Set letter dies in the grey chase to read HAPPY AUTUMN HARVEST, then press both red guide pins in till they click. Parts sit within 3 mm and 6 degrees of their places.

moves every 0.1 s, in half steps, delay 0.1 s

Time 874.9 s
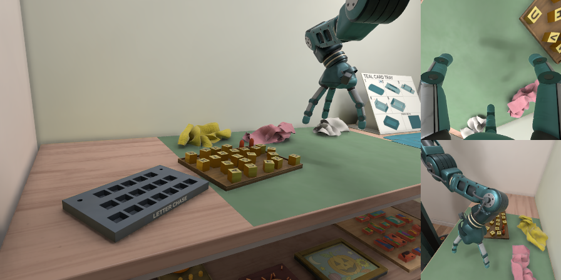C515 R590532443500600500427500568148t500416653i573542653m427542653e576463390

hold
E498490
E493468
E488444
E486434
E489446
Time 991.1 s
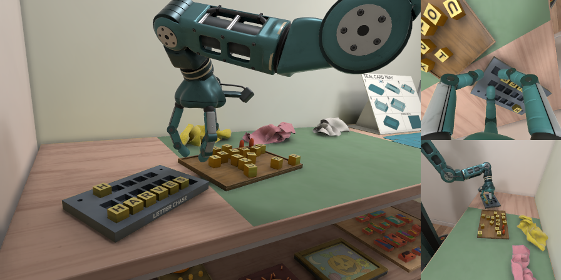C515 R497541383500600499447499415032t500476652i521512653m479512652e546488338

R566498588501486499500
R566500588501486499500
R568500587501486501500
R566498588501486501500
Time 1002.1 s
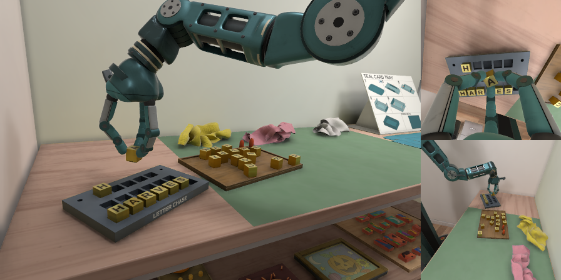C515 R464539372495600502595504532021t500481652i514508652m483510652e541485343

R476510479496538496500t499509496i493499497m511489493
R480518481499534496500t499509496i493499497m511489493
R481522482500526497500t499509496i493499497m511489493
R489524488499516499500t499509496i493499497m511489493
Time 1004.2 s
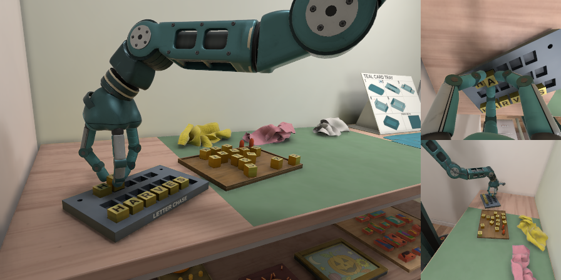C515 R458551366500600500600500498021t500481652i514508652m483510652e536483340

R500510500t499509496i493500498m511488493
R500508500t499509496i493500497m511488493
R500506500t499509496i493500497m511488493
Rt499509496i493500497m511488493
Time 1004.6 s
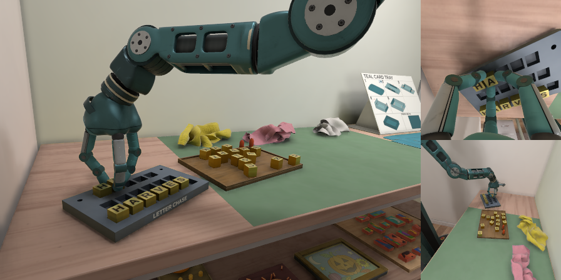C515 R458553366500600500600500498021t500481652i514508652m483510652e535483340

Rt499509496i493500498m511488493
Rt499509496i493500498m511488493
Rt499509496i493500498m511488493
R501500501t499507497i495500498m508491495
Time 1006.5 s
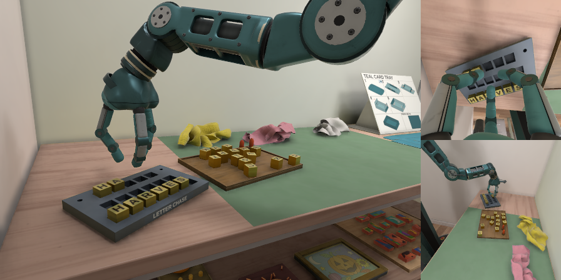C515 R466542373500600500600500509031t500476653i521512652m479512653e540485342

R580490571500470500500
R578496572499472499500
R578500572500472497500
R580504573501472499500
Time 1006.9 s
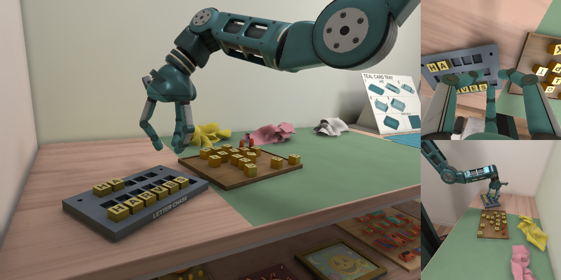C515 R483540388500600500596501529032t500475653i521512652m479512653e548487347

R580508571500472500500
R576514569500472500500
R568518563501474499500
R553524547500480497500
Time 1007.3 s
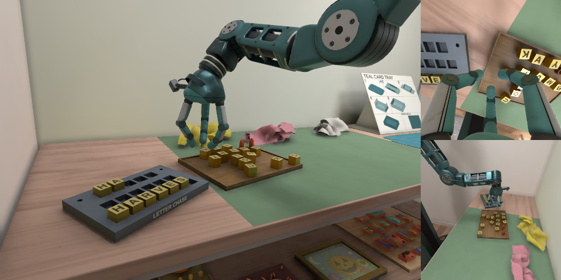C515 R499542402499600500588501548032t500475653i521512652m479512653e552485356

R537526532500486497500
R519524518
R507518507
R501512501500500500500
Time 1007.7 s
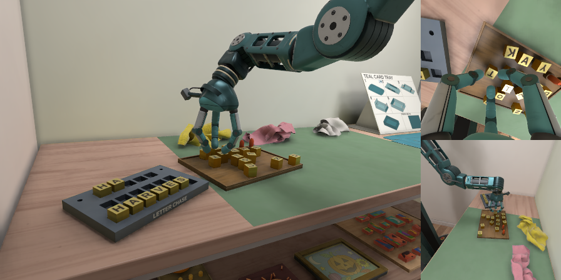C515 R506547409500600500584500555032t500475653i521512652m479512653e553483361

R500506500
R500502500
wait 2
R500506500
R499514501
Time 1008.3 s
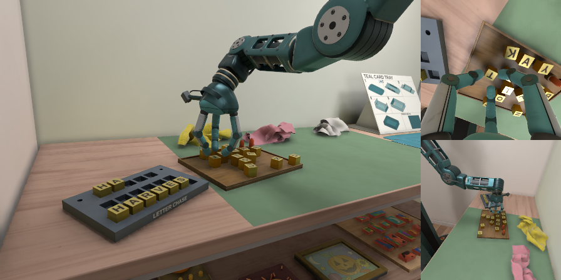C515 R506549409500600500583500555032t500475653i521512652m479512653e553483362

R499518501
R499518501501498501500
R500514500
R500510500
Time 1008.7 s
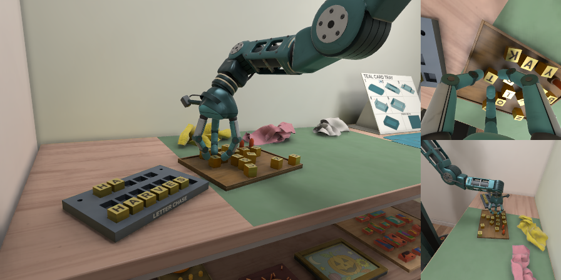C515 R506552409500600500583500555032t500475653i521512652m479512653e553482362

hold
R500502500
hold
Rt500505500i496498500m505497500
hold
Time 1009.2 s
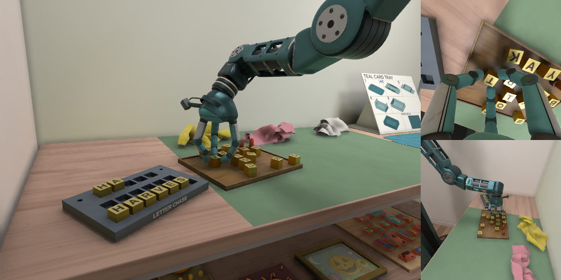C515 R506553409499600500583500556032t500475653i521512652m479512653e553482362

Rt500505500i496498500m505497500
Rt500505500i501500500m501499499
Rt500503500
Rt500503498i495497498m507496497
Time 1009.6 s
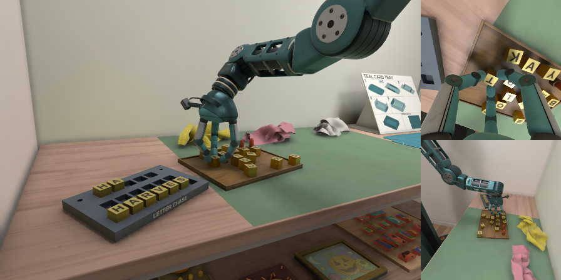C515 R506553409499600500583500556025t500481653i519511653m482510654e553482362

Rt500505497i489494495m511494495
Rt500507496i486492494m514492494
Rm512493494
hold
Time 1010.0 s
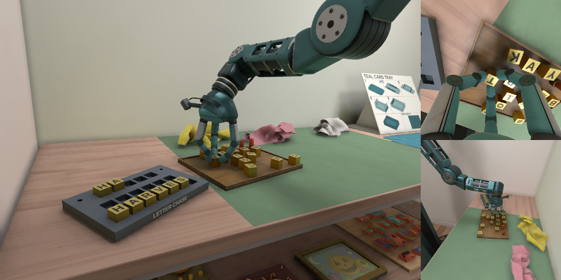C515 R506553409499600500583500556021t500483652i518510652m484509652e553482362

Ri488493494m512494494
Rm512494494
Rm512494494
R500490500
R500474500m512494494
R500460500503496500500m512495494
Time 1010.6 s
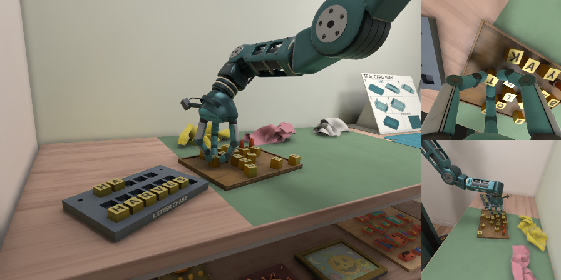C515 R506553409500600500583500556021t500483651i518510652m484509652e553482362

R500456497504486502500i487494494m512495494
R500462494507476505500i487494494m513495495
R499474493508468506500i487494494m513495495
R497484494511464506500i487494494m513495495
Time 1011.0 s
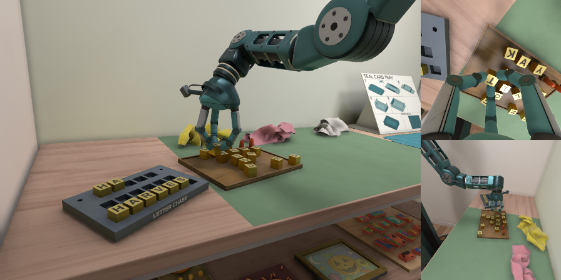C515 R506545408498600503578500563021t500483651i518510652m484509652e554483361

R497486494514464506500i487494494m513495494
R498488491514464506500i487494494m513495494
R498488489514462506500i487494494m513495494
R498490489515464505500i487494494m513495494
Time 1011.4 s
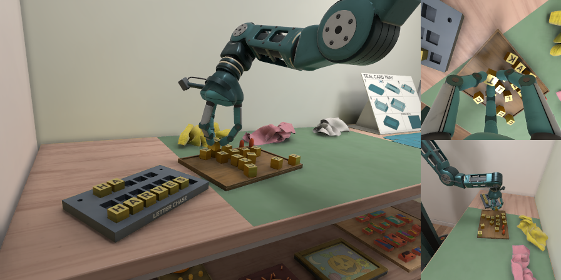C515 R505542407491599511559496580021t500483651i518510652m484509653e554485358

R496490490515466505500i487494494m513496494
R496492487518466505500i487494494m513496494
R496492487519466507500i487494494m513496494
R496494487521466505500t500505498i487494494m513496494
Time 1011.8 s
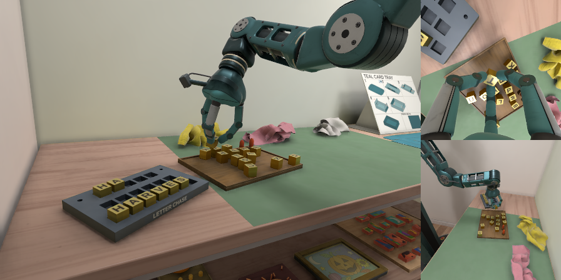C515 R504540405483597519537488592021t500483651i518510652m484509653e555487355

R496494487521466505500i487494494m513496494
R496496487522468504500i487494494m513496494
R496496487521468502500i487494494m513496494
R495496486521468502500i487494494m513496494
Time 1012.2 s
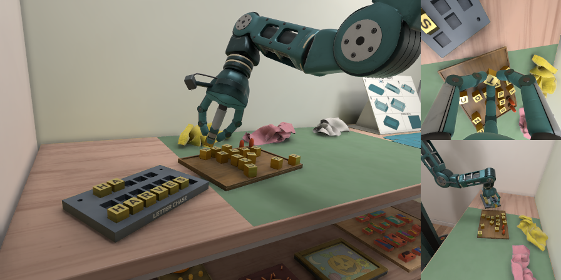C515 R503538403474592529515475595021t500483652i518510652m484509653e558489349

R495496486523468501500i487494494m513496494
R497498484524468500500i487494494m514496494
R495498486524468500500i487494494m514496494
R495498486521468497500i487494494m514496494
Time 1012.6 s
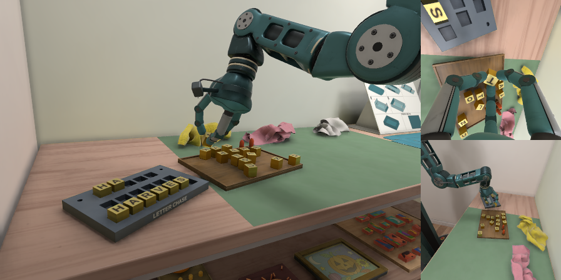C515 R502538400465587536494459591021t500483652i518510652m484509653e560491343

R495498486519468494500i487494494m514497494
R495498486519468491500i487494494m514497494
R495498486520468493500i487494494m514497494
R495498486522468491500i487494494m514497494
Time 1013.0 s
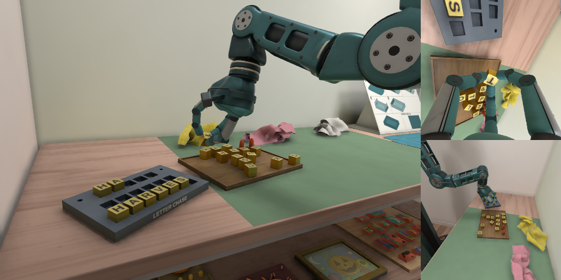C515 R501537397459582540472447580021t500483652i518510652m484509653e561493339

R494498484520468490500i487494494m514497494
R494498484519468488500i487494494m514497494
R494500484518466487500i486494494m514497494
R494500484516466485500i486494494m514497494
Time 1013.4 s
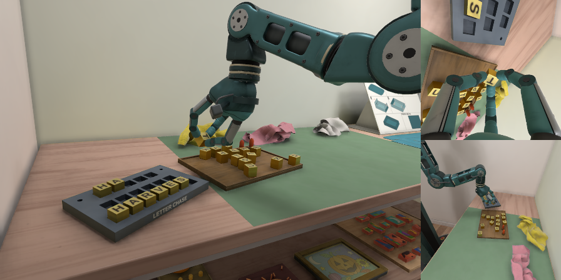C515 R499537394456579542451440563021t500483652i518510652m484509653e562493336

R494500487515468484500t500504498i486494494m514497494
R494500487514468482500i486494493m514497494
R492500485514468482500i486494493m514497494
R492500485512468484500i486494493m514497494
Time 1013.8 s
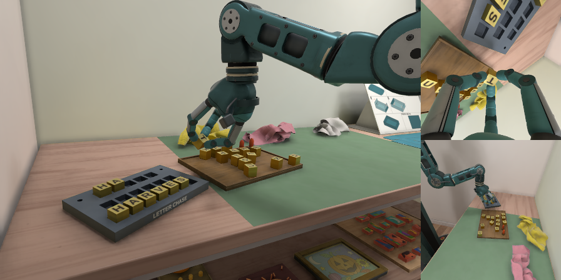C515 R498537391455580539431441542021t500483652i518510652m484509653e562493334

R494500484512466484500i486495494m514497494
R495500486511466482500i486495494m514497494
R494500487509468481500i486495494m514497494
R494500487509468481500i486495494m514497494
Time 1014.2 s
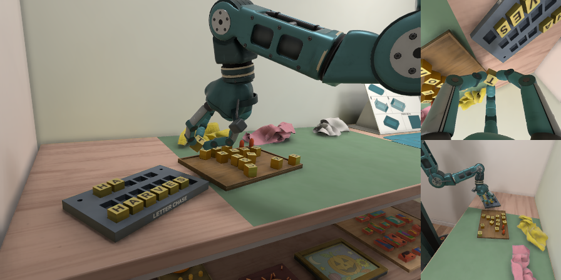C515 R497537388456582536417448518021t500483651i518510652m484509653e561493333

R494502487509466481500i486494494m514497494
R494502487509466481500i486494494m514497494
R494502487507468481500i486494494m514497494
R494502487504468480500i486494493m514498494
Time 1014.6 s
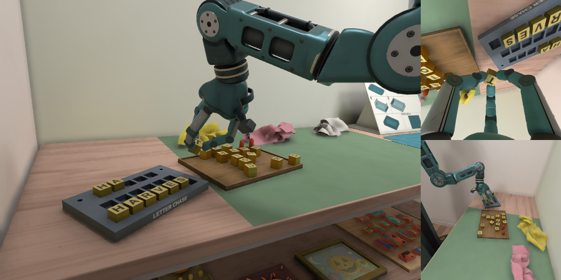C515 R495538385460586531409459494021t500483651i518510652m484509653e558493333

R494504487502468479500i486494493m514498494
R492504488501466477500i486494493m514498494
R493504490500468476500t500504499i486495494m514498494
R493504490498468477500i486495494m514497494
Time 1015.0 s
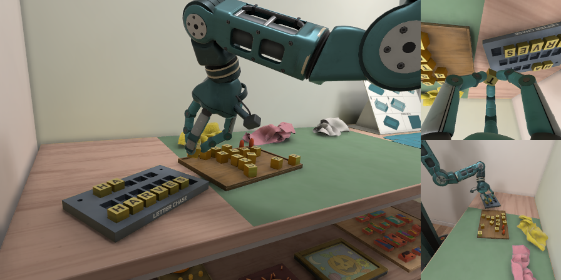C515 R494539382467591524408474472021t500483651i518510652m484509653e555492333

R493506490496468477500i486495494m514497494
R495506491494468478500i486495493m514497494
R493506493494468478500i486495493m514498494
R493508493494468478500i486495493m514497494
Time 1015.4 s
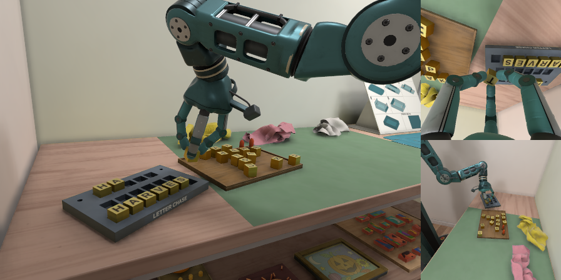C515 R493540380478596515414488451021t500483652i518510652m484509653e550491335

R495508494494468478500i486495493m514497494
R496510493494468481500i486495493m514497494
R497510494492468483500i486495494m514497494
R497510497492472485500i486495494m514497494
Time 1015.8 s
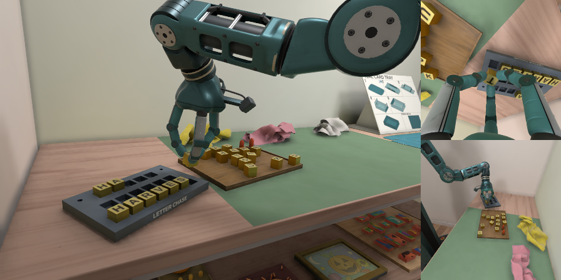C515 R492542378490599507426497433021t500483652i518510652m484509653e545489336

R496510498494476487500i486495494m514497494
R499512499495482491500i486495494m514497494
R499512499496490496500i486495493m514497494
R500510500499496499500t501504498i486495493m514497494
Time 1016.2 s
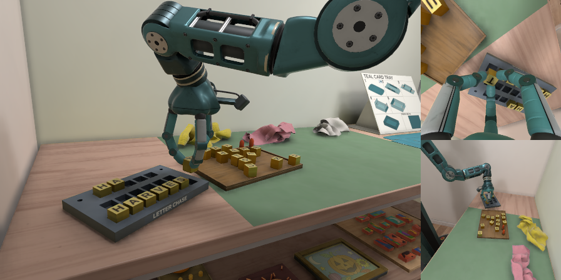C515 R492545378499600501439500421021t500483652i518510652m484509653e543487337

R500506500t501504498i486495493m514497494
Rt501504498i486495494m514497494
Rt501504498i486495494m514497494
R500500500i486495494m514497494
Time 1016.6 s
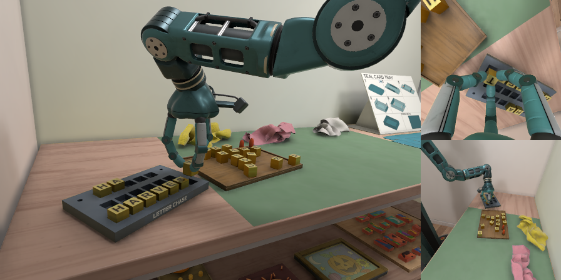C515 R492546378500600500441500420021t500483652i518510652m484509653e542487337

Ri486495494m514497494
Ri486495494m514497494
R500502500i486495494m514497494
R501508499i486495494m514497494
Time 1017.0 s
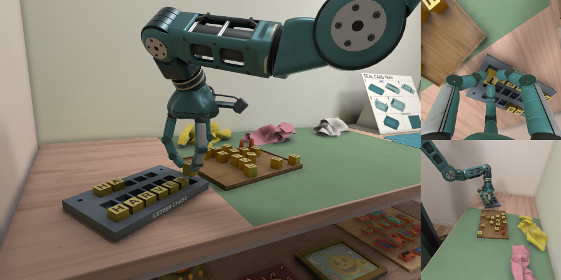C515 R492547378500600500440500420021t500483652i518510652m484509653e542487337

R501512499t501503499i486495494m514497494
R500514500t501503499i486495494m514497494
R500514500t501503499i486495494m514497494
R500510500t501504498i486495493m514497494
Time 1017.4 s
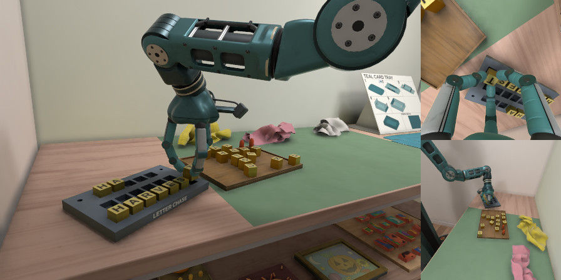C515 R492549378500600500440500420021t500482652i518510652m484509653e542487337

R500510500t501504498i486495493m514497494
R500508500t501504498i486495493m514497494
R500508500t501503499i486495494m514497494
R500510500t501503499i486495494m514497494
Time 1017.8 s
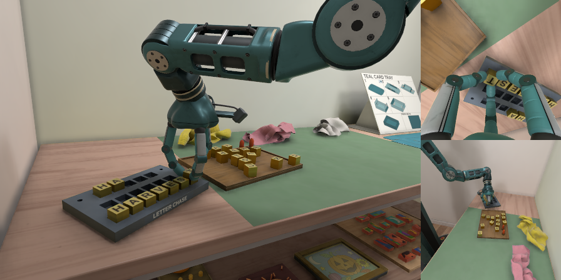C515 R492551378500600500440500420021t500483652i518510652m484509653e542487337

R500510500t501503499i486496494m514497494
R500508500t501504499i486496494m514497494
Rt501504498i486496494m514497494
Rt501504498i486496494m514497494
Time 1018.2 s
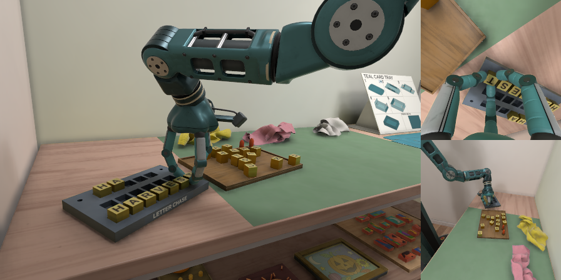C515 R492553378500600500440500420021t500483652i518510652m484509653e542487337

Rt501504498i486496494m514497494
Rt501503499i486496494m514497494
Rt501503499i486496494m514497494
Rt500502499i493498497m507499497
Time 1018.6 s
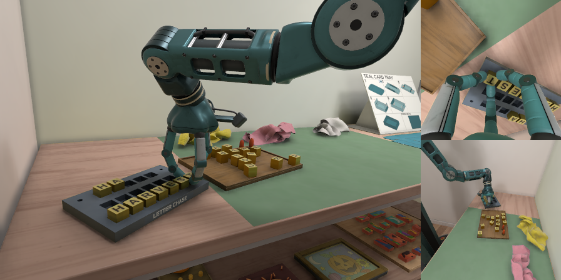C515 R492553378500600500440500420021t500483652i518510652m484509653e542487337

Rt500501500i499500500m501500500
Rt500499500i501500500m499500500
Rt500498500i501501500m499501500
Rt500497500i501501500m498501500
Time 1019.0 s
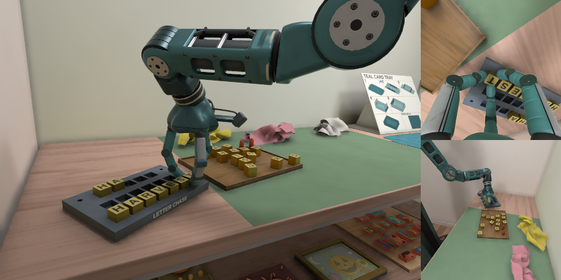C515 R492553378500600500440500420024t500482652i519511652m482510653e542487337

Ri501501500
hold
Rt500499500m499501500
R500492500t500498500
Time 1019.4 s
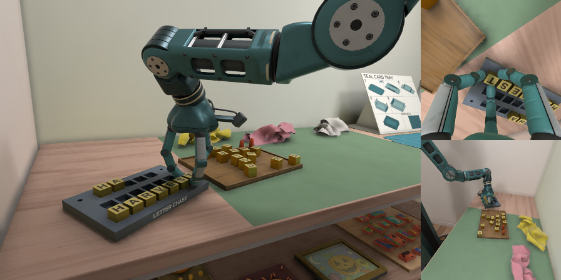C515 R492553378500600500440500420028t500479652i521512653m481511653e542487337

R500478500i499500500m499501499
R508462509t500497500i501500500m498501499
R518450526
R533452548500498500500
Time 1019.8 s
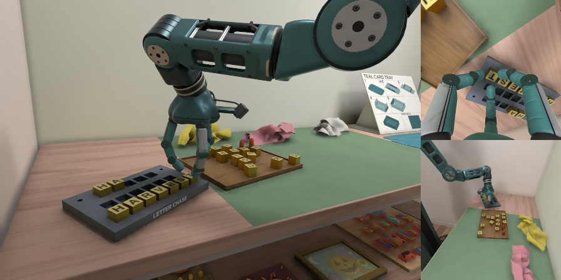C515 R493548379500600500440500420031t500477652i521512653m480512652e543487337

R546464572500496500500
R555478585500496500500
R559488589500496500500
R561494591500496500500
